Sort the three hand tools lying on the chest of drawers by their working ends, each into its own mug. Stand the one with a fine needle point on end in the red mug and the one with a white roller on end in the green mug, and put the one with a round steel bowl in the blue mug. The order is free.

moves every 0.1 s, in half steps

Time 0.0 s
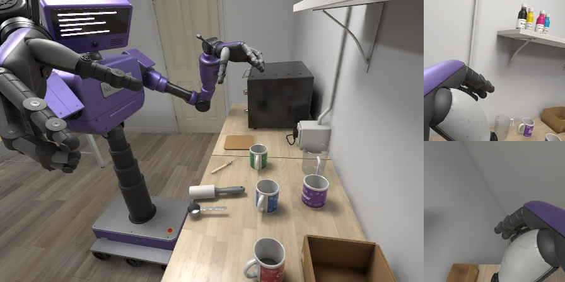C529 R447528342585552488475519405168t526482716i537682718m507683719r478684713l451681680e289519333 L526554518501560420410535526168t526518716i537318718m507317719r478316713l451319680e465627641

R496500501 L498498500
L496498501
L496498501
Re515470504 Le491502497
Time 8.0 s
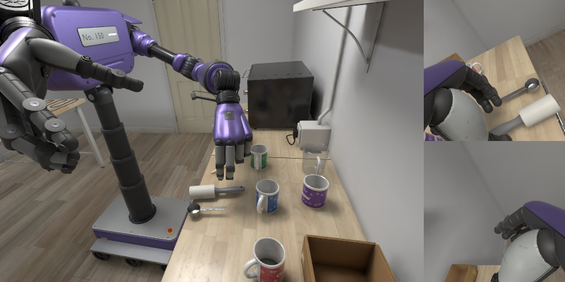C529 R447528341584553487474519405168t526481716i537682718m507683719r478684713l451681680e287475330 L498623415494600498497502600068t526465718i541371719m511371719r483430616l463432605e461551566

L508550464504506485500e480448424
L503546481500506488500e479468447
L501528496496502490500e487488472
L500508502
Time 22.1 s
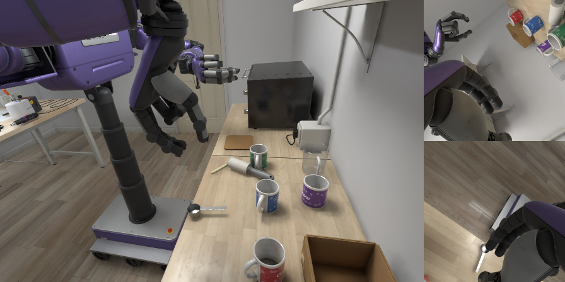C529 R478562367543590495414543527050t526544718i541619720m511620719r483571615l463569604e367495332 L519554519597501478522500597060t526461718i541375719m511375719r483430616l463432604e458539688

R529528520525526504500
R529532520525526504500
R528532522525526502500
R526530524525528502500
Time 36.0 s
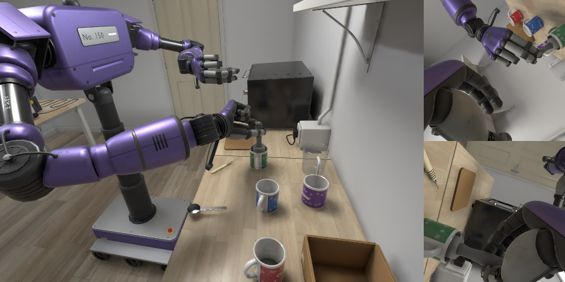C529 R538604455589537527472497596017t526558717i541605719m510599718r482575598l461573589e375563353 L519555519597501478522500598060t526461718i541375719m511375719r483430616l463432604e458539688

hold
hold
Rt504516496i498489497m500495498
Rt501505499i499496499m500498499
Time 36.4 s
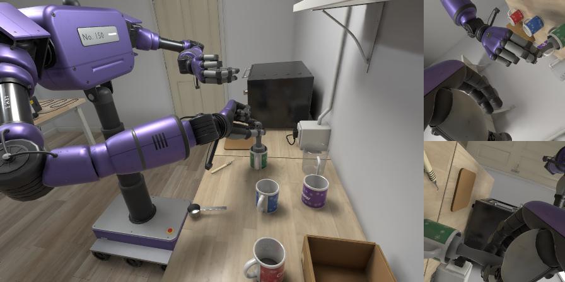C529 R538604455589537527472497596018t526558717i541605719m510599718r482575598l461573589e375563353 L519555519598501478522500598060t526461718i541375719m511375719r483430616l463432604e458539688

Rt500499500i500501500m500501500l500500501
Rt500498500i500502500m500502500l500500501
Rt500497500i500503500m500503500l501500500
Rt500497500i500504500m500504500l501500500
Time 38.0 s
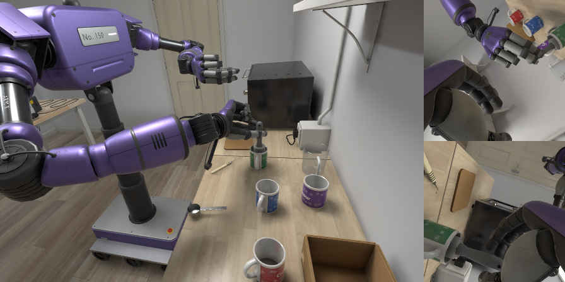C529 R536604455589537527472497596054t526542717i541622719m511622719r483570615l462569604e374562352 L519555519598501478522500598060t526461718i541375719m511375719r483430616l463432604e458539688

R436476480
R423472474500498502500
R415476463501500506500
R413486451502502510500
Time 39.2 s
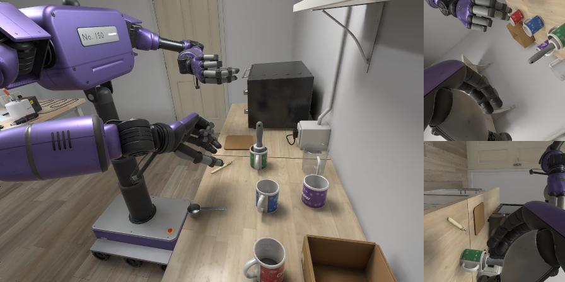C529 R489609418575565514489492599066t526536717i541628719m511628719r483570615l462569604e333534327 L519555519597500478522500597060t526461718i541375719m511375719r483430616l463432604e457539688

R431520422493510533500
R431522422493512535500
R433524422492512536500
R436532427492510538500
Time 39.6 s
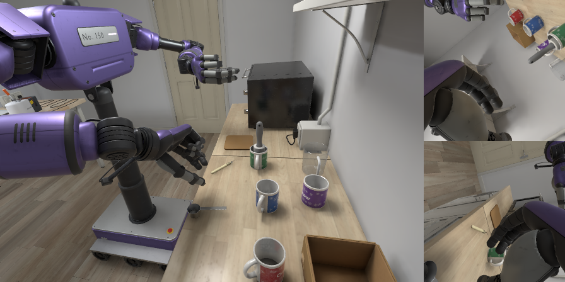C529 R475614403561579507497493600066t526536717i541628719m511628719r483570615l462569604e325524324 L519555519598500478522500598060t526461718i541375719m511375719r483430616l463432604e457539688

R449546435492510536500
R463560447493510532500
R481566467494508523500
R494558485494506515500
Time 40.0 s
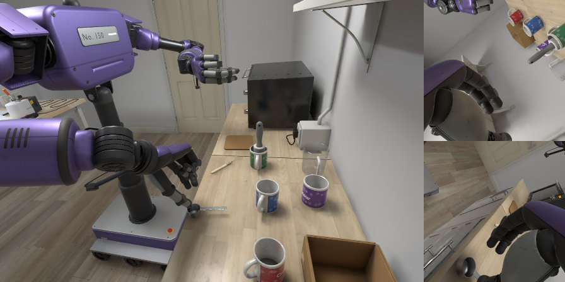C529 R464627390540592500505498600066t526536717i541628719m511628719r483570615l462569604e326525324 L519555519597501478522500597060t526461718i541375719m511375719r483430616l463432604e458539688

R500536498
hold
hold
R496496501
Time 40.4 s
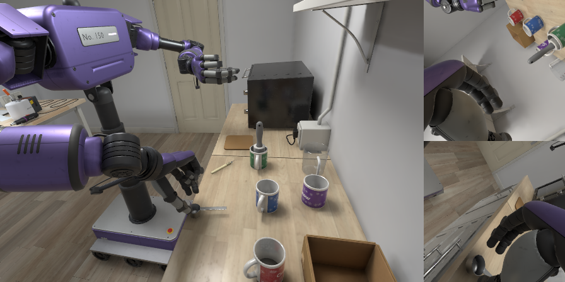C529 R464632389537593498507500600066t526536717i541628719m511628719r483570616l462569604e329527325 L519555519598501478522500598060t526461718i541375719m511375719r483430616l463432604e458539688

R496500501500500500500
R498500500
R500510500
R502528500
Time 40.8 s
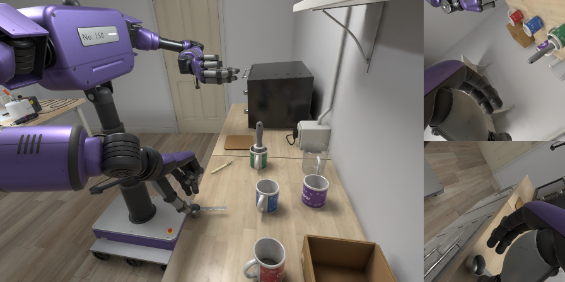C529 R464633389537593498507500600066t526536717i541628719m511628719r483570616l462569604e329527325 L519555519598501478522500598060t526461718i541375719m511375719r483430616l463432604e458539688

R502544500
R504548499
R502540500
R500530502
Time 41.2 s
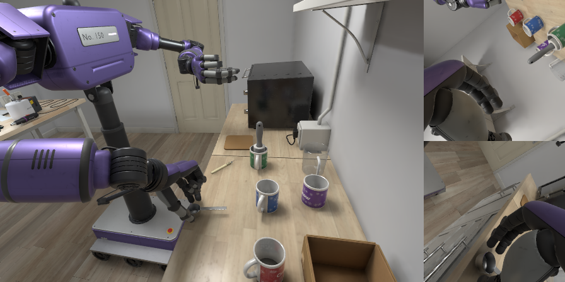C529 R465642389537593498506500600066t526536717i541628719m511628719r483570616l462569604e332531326 L519555519597501478522500597060t526461718i541375719m511375719r483430616l463432604e458539688

R498516502
R498506500
hold
hold
Rt501506501i500496501m500495500
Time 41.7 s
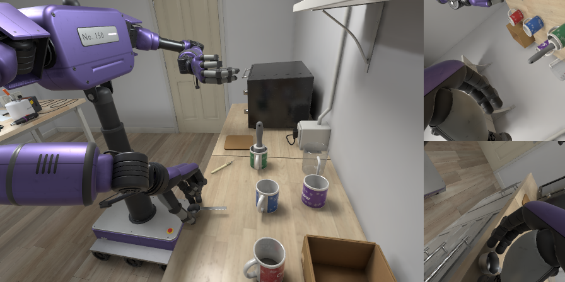C529 R466644389537593498506499600066t526536717i541628719m511628719r483570616l462569604e332532326 L519555519597501478522500598060t526461718i541375719m511375719r483430616l463432604e458539688

hold
Ri500495500m500495500
Rt500505500i500493499m500495500
Rt500505500i500493500m500495500
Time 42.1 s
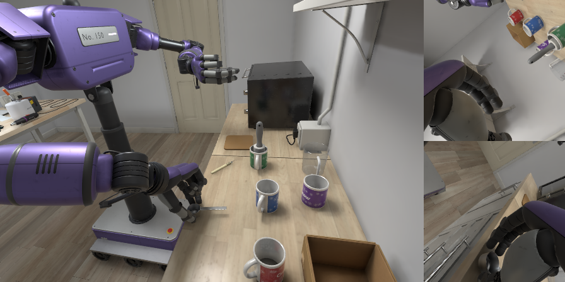C529 R466644389537593498507499600054t527542718i541624720m511621719r483570616l462569604e332533326 L519555519598501478522500598060t526461718i541375719m511375719r483430616l463432604e458539688

Rt500505500m500495500
Rt500505500i501494500m500495500
Rt500505500i501492499m500495500
Rt499500500m500499500
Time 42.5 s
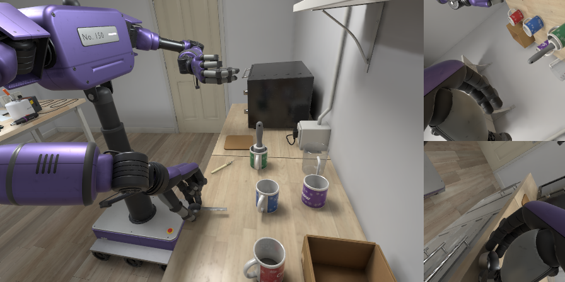C529 R466644390537593498507499600043t527548718i542617720m511616720r483570616l462569604e332532326 L519555519598501478522500598060t526461718i541375719m511375719r483430616l463432604e458539688

Ri500494499
Ri500495500
hold
Ri500495500
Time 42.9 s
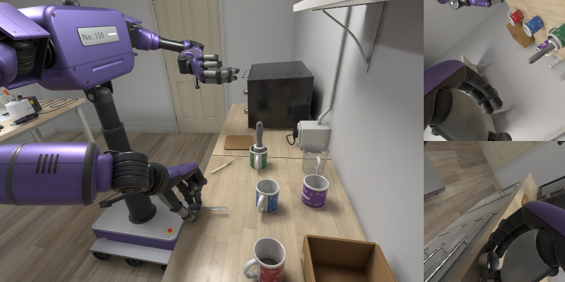C529 R466644390537593498507499600042t526546718i542612720m511616720r483570616l462569604e332532326 L519555519598501478522500598060t526461718i541375719m511375719r483430616l463432604e458539688

Rt501509498i499498499m500496499r500501499l501500499
Rt501515497i499496499m499493498r500500495l501501495
Rt502520495i499493498m499492497r500500495
Ri499492498r500500495l501501496
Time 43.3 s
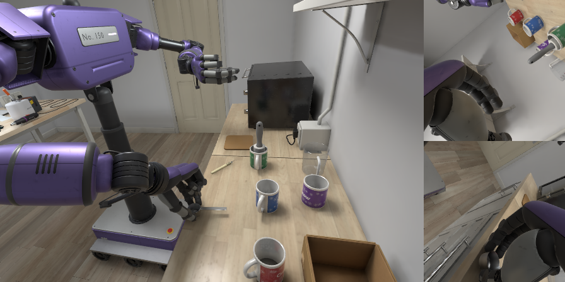C529 R466644389537593498507499600038t526549718i541612719m511615719r483570612l463569601e332532326 L519555519598501478522500598060t526461718i541375719m511375719r483430616l463432604e458539688

Ri499491498m500491497r500501495l501501496
Rt501517496r500501495l501501496
Rr500501495l500501496
Ri499491497r499501495l500501496
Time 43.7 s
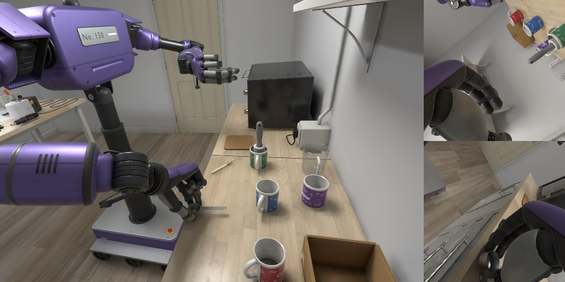C529 R466644389537593498507499600037t527550718i542612720m511615719r483571605l463571595e332532326 L519555519598501478522500598060t526461718i541375719m511375719r483430616l463432604e458539688

R498494498500502500500
R496480499500504500500r499501495l500501496
R490460500502506502500t500514497i499493499m500492498r500502496l500501496
R478442503507506503500t500516496i498492498m500492497l500501497
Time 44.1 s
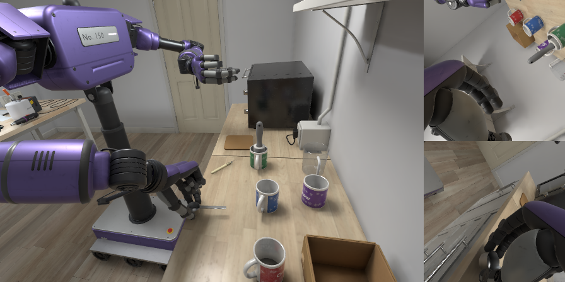C529 R465641389536593498509499600037t526549718i542612719m511615719r483572599l462573590e330530326 L519555518598501478522500598060t526461718i541375719m511375719r483430616l463432604e458539688

R459438509509508503500t501517496m500491497r500503498
R435442512509510505500r499503499
R414450518511510506500
R402456520511510506500
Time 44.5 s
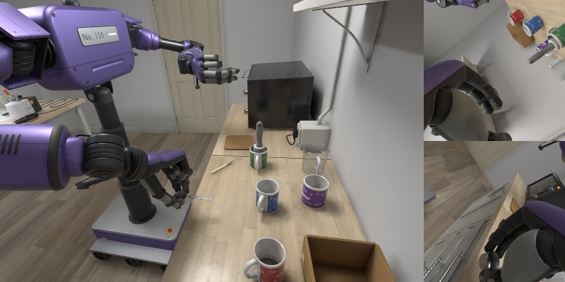C529 R453628392533594501517493598037t526549718i541612719m511615719r482575598l461573589e318521324 L519555518598500478522500598060t526461718i541375719m511375719r483430616l463432604e458539688

R408458521517512505500
R424454520526516508500
R450450516530516511500
R478452514534516511500
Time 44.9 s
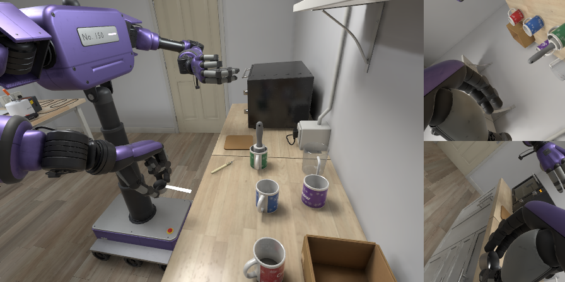C529 R437618397531594511529479593037t526549718i541612719m511615719r482575598l461573589e302508324 L519554519598500478522500598060t526461718i541375719m511375719r483430616l463432604e458539688

R502454510534516511500
R515456508534516509500
R521456507534516509500
R523458506533518507500
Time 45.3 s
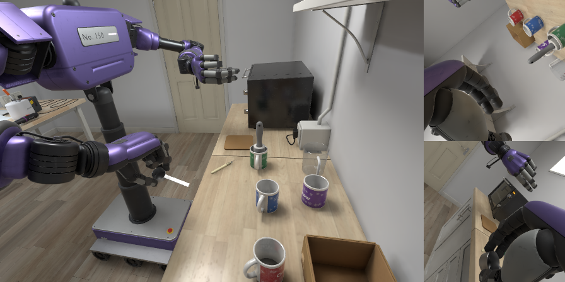C529 R439608400528591530542460581037t526549718i541612719m511615719r482575598l461573589e300506324 L519555519597501478522500597060t526461718i541375719m511375719r483430616l463432604e457539688

R525458506533518507500
R526458508533518507500
R532460507532520507500
R539466504530520507500
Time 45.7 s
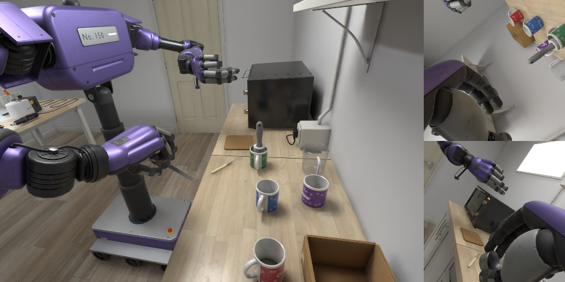C529 R445599402528583548555445563037t526549718i541612719m511615719r482575598l461573589e301508324 L519555519597501478522500597060t526461718i541375719m511375719r483430616l463432604e457539688

R545470503528522510500
R551476500528524510500
R557478499526524512500
R561482500524524512500
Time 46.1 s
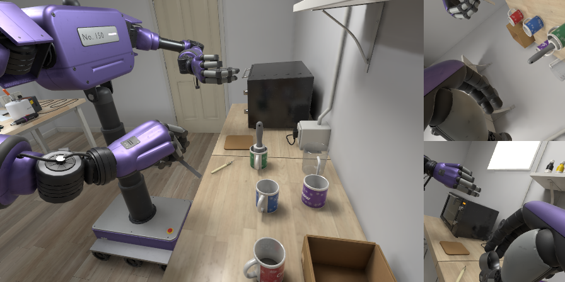C529 R456593403529575560569440541037t526549718i541612719m511615719r482575598l461573589e305512323 L519555519597501478522500597060t526461718i541375719m511375719r483430616l463432604e458539688

R568484497524526512500
R572488497523526515500e559546501
R574490494521526515500
R578492496519528515500
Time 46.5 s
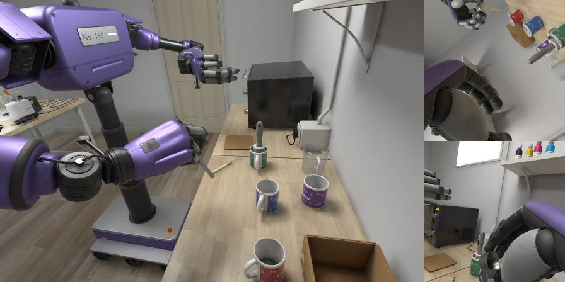C529 R472590403531567567581445518037t526549718i541612719m511615719r482575598l461573589e313518323 L519555519598501478522500598060t526461718i541375719m511375719r483430616l463432604e458539688

R580496493519528517500
R584496493519528517500
R588498492517528518500
R590498492517528518500
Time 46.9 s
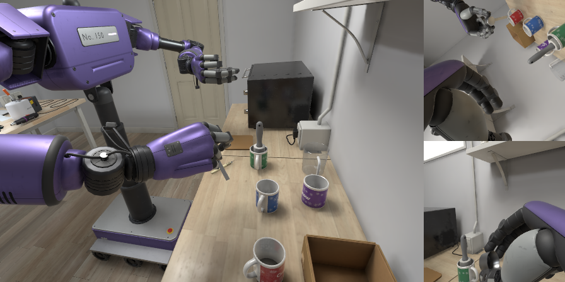C529 R488590402533562571589455498037t526549718i541612719m511615719r482575598l461573589e323523324 L519555519598501478522500598060t526461718i541375719m511375719r483430616l463432604e458539688

R586500492513528518500
R576500492511526517500
R570500493508524515500
R567502491508520515500
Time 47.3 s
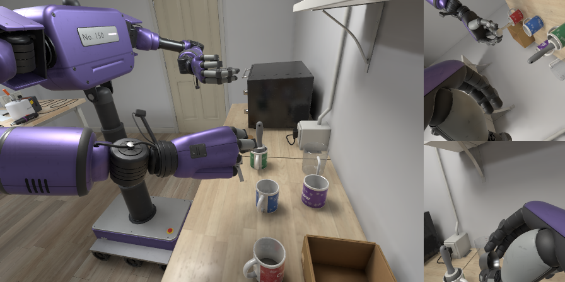C529 R507590400536558573593472477037t526549718i541612719m511615719r482575598l461573589e336522325 L519555519598501478522500598060t526461718i541375719m511375719r483430616l463432604e458539688

R567502491508520515500
R567506491506520515500
R568506493507520517500
R572504493507520517500
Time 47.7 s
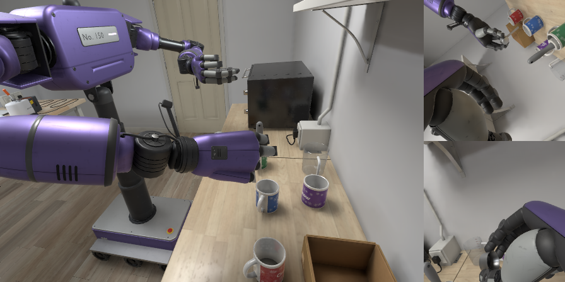C529 R520592399538556574592484465037t526549718i541612719m511615719r482575598l461573589e351516327 L519555519598501478522500598060t526461718i541375719m511375719r483430616l463432604e458539688

R571504491507520517500
R565506492505518517500
R547502492502514512500
R522496497
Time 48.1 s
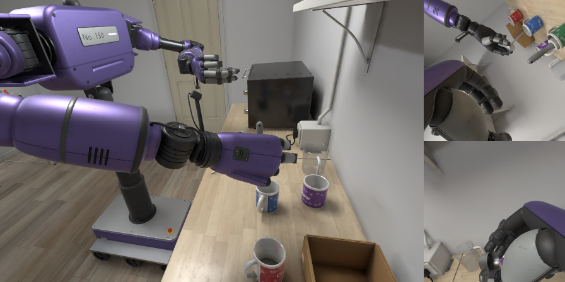C529 R536593397539555574588500453037t526549718i541612719m511615719r482575598l461573589e366506331 L519555519598501478522500598060t526461718i541375719m511375719r483430616l463432604e458539688

R502496500
hold
R498498500498502500500t500511498i499494499m499493498r500501499
hold
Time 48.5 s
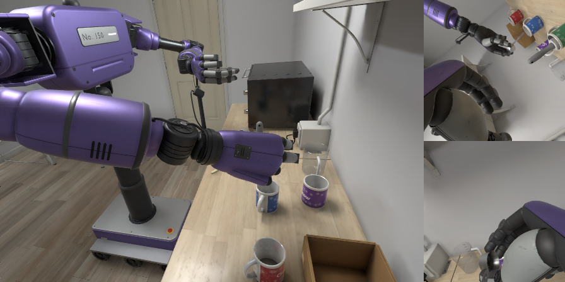C529 R537593396540556572588499452037t526549718i541612719m511615719r482575598l461573589e367505331 L519555519598501478522500598060t526461718i541375719m511375719r483430616l463432604e458539688

Ri499494498
R494508501m500494498
R490524502496498499500
R488544500496496499500t501514497
